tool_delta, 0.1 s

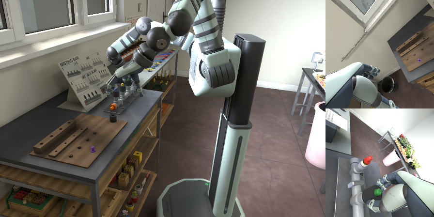R -185 547 1521, 1 100 1, 92 -1 40, 27, tips 14 18 105, 21 59 106, 5 57 105, -9 36 47. L -103 317 764, 0 100 0, 100 0 6, 81, tips 13 10 103, 18 -89 104, 3 -89 105, -11 -90 102. Base. Camera 662, 2 43 90, 100 -5 0

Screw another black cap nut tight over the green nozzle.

R501499500500499497486t501504499i499497499m500498499r500500500 L500499500500500500500 B500500500
